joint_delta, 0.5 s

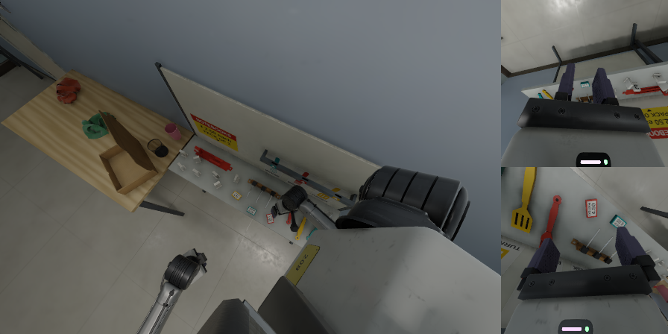R joints -38 -3 6 120 13 -87 26, 138 -218 210, -6 22 -97, 57 81 14, 94. L joints 25 45 -75 121 35 -84 -30, 278 176 280, 0 0 -100, 97 -23 0, 32. Torso joints 746. Base. Camera 197 -42 1036, 24 -27 -93, -75 -66 0

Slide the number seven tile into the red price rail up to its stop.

R501500500500500499500500 L501500500499501500500500 B565513346
